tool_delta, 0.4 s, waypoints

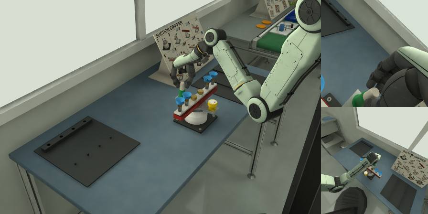R 94 750 1251, 0 100 -1, -92 0 38, 19, tips 20 36 148, 31 74 150, 8 75 150, -13 52 68. Base. Camera 916, 0 57 82, 100 1 0

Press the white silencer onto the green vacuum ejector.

R500500489500500500508t500497501i500506500m500506500r500497510 B500500500
